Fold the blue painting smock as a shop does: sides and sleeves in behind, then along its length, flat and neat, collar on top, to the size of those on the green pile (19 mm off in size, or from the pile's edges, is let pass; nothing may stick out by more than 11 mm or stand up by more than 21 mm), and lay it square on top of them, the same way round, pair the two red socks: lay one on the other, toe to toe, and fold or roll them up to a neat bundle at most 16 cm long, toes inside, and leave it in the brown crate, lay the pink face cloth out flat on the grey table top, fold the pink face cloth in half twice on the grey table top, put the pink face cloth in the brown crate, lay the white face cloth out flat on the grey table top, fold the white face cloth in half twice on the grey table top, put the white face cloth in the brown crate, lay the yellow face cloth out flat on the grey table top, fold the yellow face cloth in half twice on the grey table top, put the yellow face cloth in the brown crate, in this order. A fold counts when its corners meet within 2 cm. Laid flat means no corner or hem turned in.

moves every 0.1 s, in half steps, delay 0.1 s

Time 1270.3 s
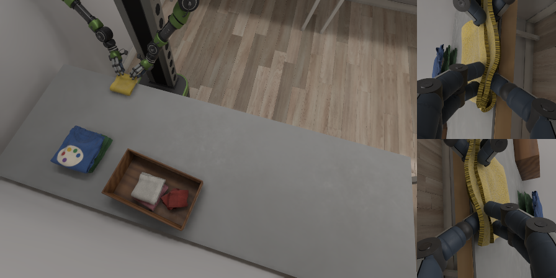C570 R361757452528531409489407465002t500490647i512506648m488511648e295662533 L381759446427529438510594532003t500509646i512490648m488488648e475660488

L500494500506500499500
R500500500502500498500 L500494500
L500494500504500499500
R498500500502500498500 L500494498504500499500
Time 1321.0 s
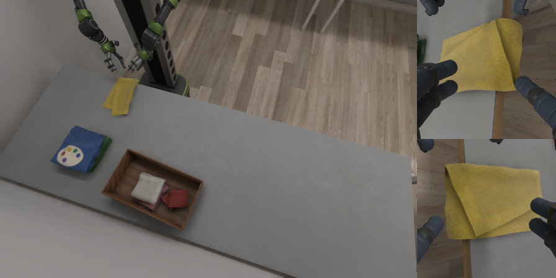C570 R362743451535565432478436427089t500446646i512552646m488552646e310660550 L388745450432558455519573566060t500539646i512462647m488462647e466653521

R495482448518502501500 L512484480503498496500
R499494459519504509500 L507492485499496494500
R504504466518504513500 L506498491499494494500
R505506468518504515500 L505498493497492493500
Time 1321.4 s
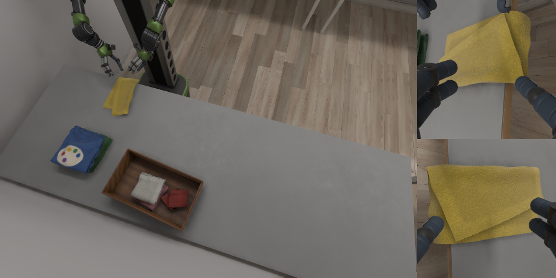C570 R362740442533573440478444420089t500446646i512552646m488552646e318664543 L390742447434560455520572567060t500539646i512462647m488462647e458653526

R505506468520506516500 L505498493497492493500
R503506470520506516500 L505498493497492491500
R503506470520504516500 L506500491499492492500
R503508470520504516500 L503500492499492494500
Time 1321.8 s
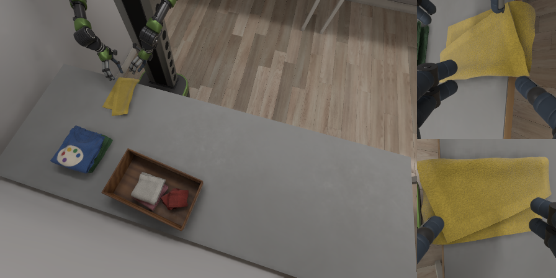C570 R362742437524582448480451415089t500446646i512552646m488552646e319668532 L391742445439562451520572567060t500539646i512462647m488462647e463653524

R503508468518504515500 L503500492499492494500
R503508470518506515500 L503498492497492493500
R503506470520506516500 L505498493497492491500
R505506470520504516500 L505498493499492492500
